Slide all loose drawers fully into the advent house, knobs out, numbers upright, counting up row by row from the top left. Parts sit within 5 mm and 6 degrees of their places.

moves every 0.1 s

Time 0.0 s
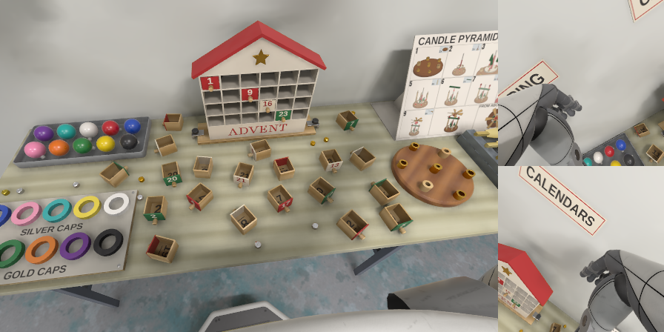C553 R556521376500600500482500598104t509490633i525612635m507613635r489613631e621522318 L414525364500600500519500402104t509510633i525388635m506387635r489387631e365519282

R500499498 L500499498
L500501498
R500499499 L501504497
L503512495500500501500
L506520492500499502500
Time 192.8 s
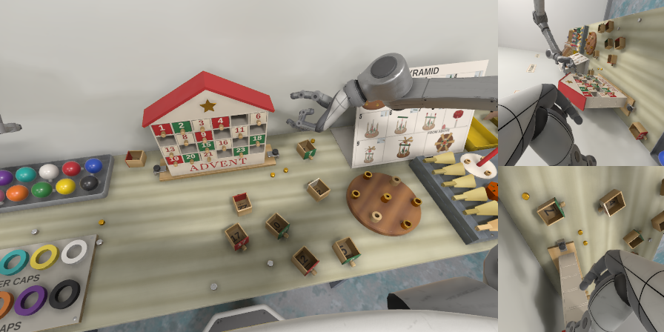C553 R532612382418519554483582445034t513516634i516586635m507547580r489543571e633551310 L381580332497572569400503493035t513484634i516415636m507453580r489457571e350520216

R521534506461539519500e507534487
R523533504463536517500e507530485
R523532501466532516500e506529485
R522529499470529514500e506526484
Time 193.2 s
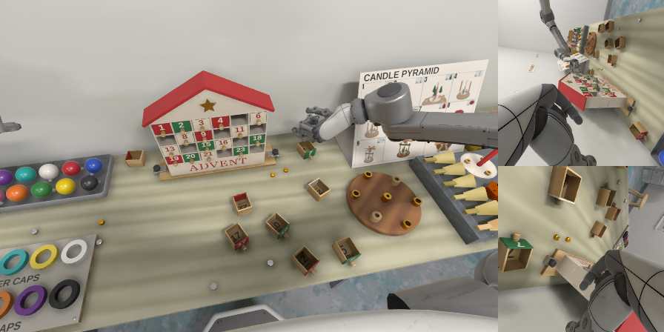C553 R542626386446538575434537434034t513516634i516586635m507547580r489543571e636564304 L381580332497572569400503493035t513484634i516415636m507453580r489457571e350520216

R520526497475525512500
R518521496479520511500
R514517496484516509500
R510513497488511506500
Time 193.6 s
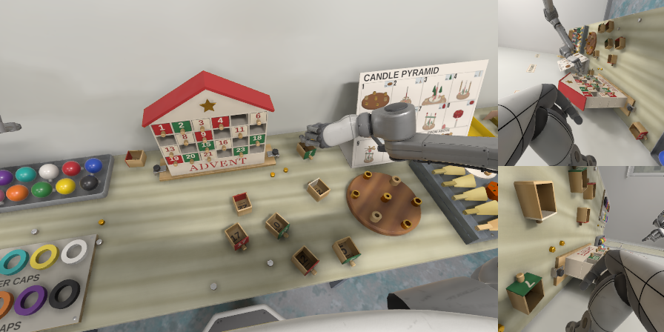C553 R550637385462555574413506451034t513516634i516586635m507547580r489543571e638570299 L381580332497572569400503493035t513484634i516415636m507453580r489457571e350520216

R506507498493507503500
R503503498497503501500
hold
R500499499
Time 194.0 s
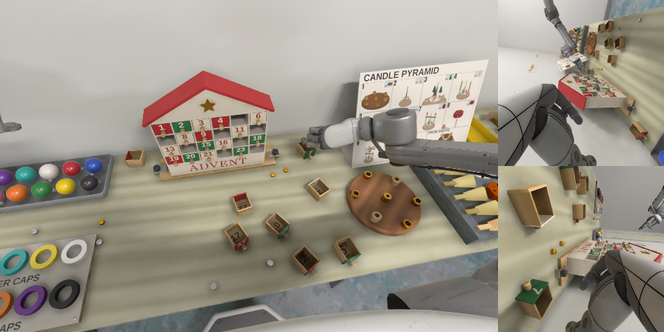C553 R552639384465559573410500456034t513516634i516586635m507547580r489543571e638571298 L381580332497572569400503493035t513484634i516415636m507453580r489457571e350520216

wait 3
R501499499t500498500i500503500
hold
Ri500502500
hold
hold
R501506499
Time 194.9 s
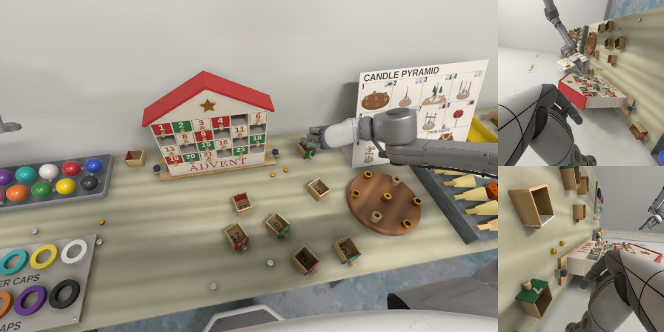C553 R552639384465559573410500456037t513514634i516588635m507547580r489543571e638571298 L381580332497572569400503493035t513484634i516415636m507453580r489457571e350520216

R501513499
R501523499500501501500
R501529499t500501500i500498500
R500531498t501504500i500495500
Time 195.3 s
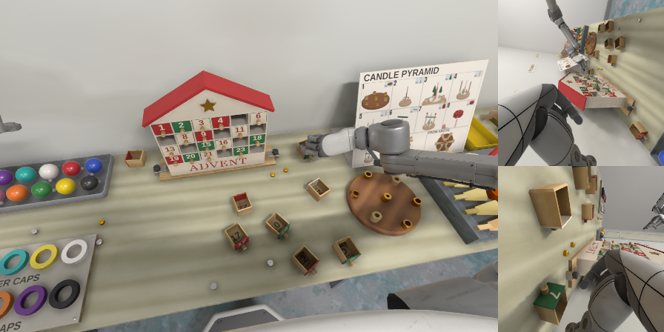C553 R552649384464559573410499456036t513514634i516587635m507547580r489543571e636578297 L381580332497572569400503493035t513484634i516415636m507453580r489457571e350520216

R500527499t501508500i500491500
R500521499t502510500i500490500
R500515499t501508500i500494500
R501507499t500499500i500499500
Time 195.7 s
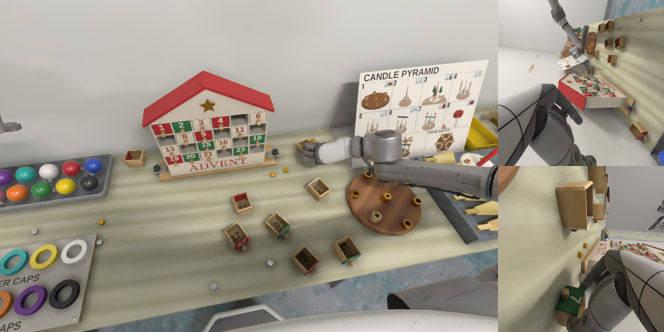C553 R552658384464559573410499457025t514522634i516580636m507547580r489543571e634585297 L381580332497572569400503493035t513484634i516415636m507453580r489457571e350520216

R501503499t500501499i501495499m500500499
Rt500506499i501489498m500500497r500500497
R500499499t501512498i502486497m500500496
Rt500512498i501488498r500500497
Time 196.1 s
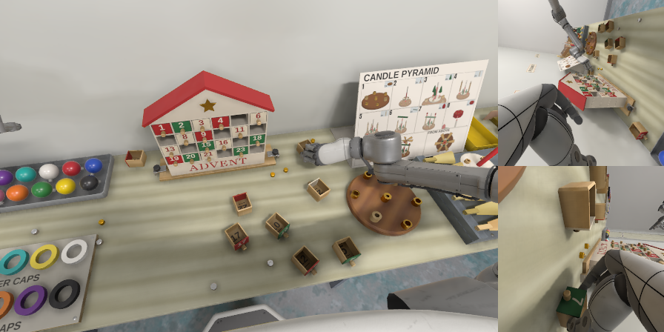C553 R552658384465559573410499457025t514521634i517577635m507547577r489544568e634586297 L381580332497572569400503493035t513484634i516415636m507453580r489457571e350520216

Rt501515498i501487498m500500497r500500497
Rt501515498m500500497r500500497
Rt501515497m500500497r500500497
Rt501514498i502486497m500500497r500501497
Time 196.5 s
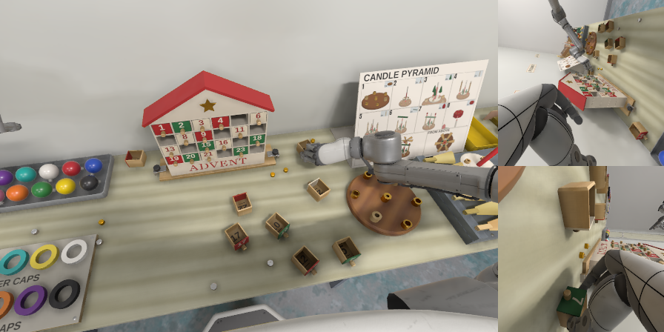C553 R552658384465559573410499457024t514522634i516577636m507547573r489544565e634586297 L381580332497572569400503493035t513484634i516415636m507453580r489457571e350520216

Rt501514498m500500497r500501497
R500498499t501513498m500500497r500501497
R500492499t501514497m500500497
R501484499t501514497m500501497r500501498
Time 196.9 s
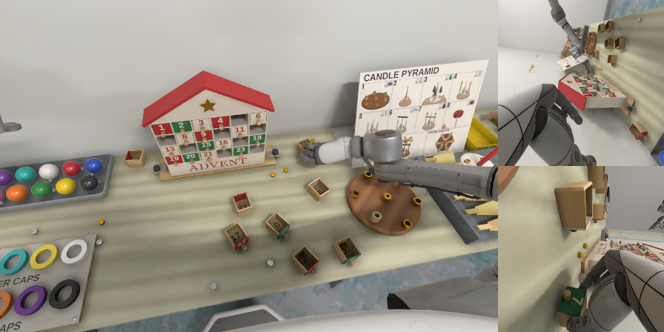C553 R552656384465559573410499457024t514522634i517577636m507547570r489545562e634585297 L381580332497572569400503493035t513484634i516415636m507453580r489457571e350520216

R501474499t501514497
R500470499t501514498m500501499r500502499
R499474499t501514498m500501499
R496483496t501514498
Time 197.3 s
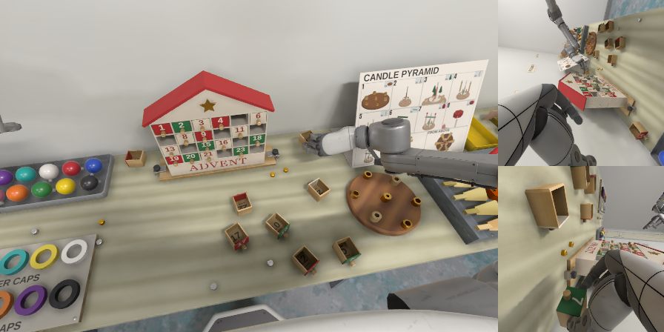C553 R552646384465559573410500457025t514522634i517577636m507548568r489547560e637577297 L381580332497572569400503493035t513484634i516415636m507453580r489457571e350520216

R488489490500500500500t501514497
R481491484499501500500t501514497
R471490476498501499500t501514497
R463488470498501499500t501514498
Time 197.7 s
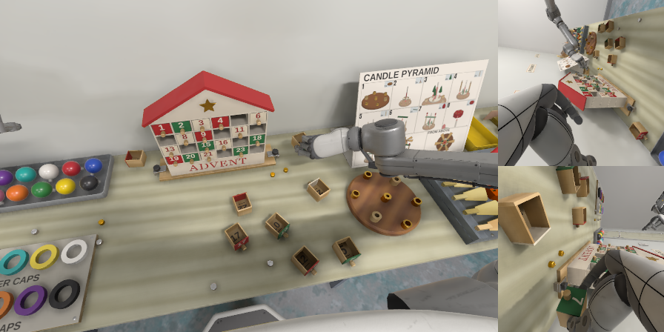C553 R543642377466561572409500458025t514522634i517577636m507548567r489547560e637575297 L381580332497572569400503493035t513484634i516415636m507453580r489457571e350520216

R458487466498501499500t501514498
R456487464497502499500t501514498
R455486463497502499500t501514497
R456485464497501499500t501514497
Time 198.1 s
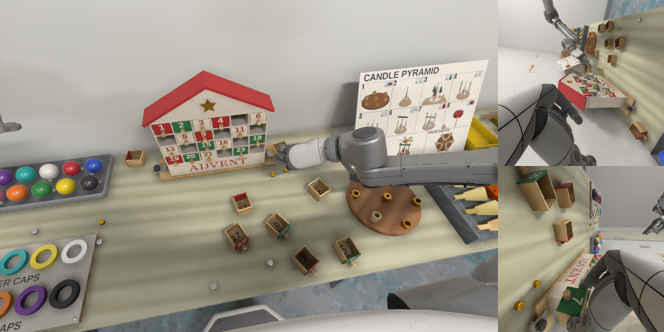C553 R525637362470564571408500461025t514522634i517577636m507549567r489547560e635571303 L381580332497572569400503493035t513484634i516415636m507453580r489457571e350520216

R456486464497501499500t501514497
R455486464497502499500t501514498
R454486465497502499500t501514498
R453485467497501499500t501514498
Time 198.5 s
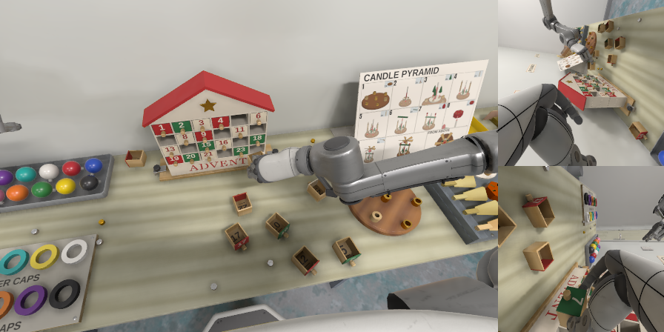C553 R506632348473567569407500463025t514522634i517577636m507549567r489547560e626570315 L381580332497572569400503493035t513484634i516415636m507453580r489457571e350520216

R452485470497501499500t501514497
R451485472497501499500t501514497e450504539
R449485476497501499500t501514497e445505538
R448485481498501499500t501514498e440505535
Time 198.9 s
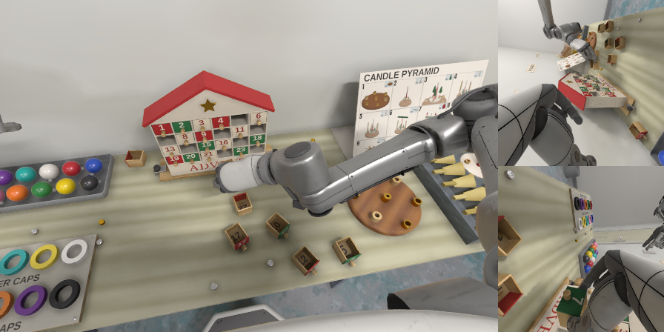C553 R485626338475570567406500465025t514522634i517577636m507549567r489547560e607572330 L381580332497572569400503493035t513484634i516415636m507453580r489457571e350520216

R446485489498501499500t501514498
R446485497t501514498
R447485506t501514497
R450486513t501514497
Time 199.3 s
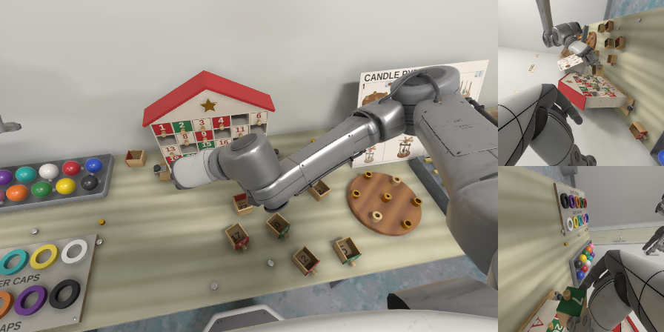C553 R463621338477571566406501466025t514522634i517577636m507549567r489547560e582572341 L381580332497572569400503493035t513484634i516415636m507453580r489457571e351520216

R458488517
R466490517500500501500
R478493516e479490505
R487495513
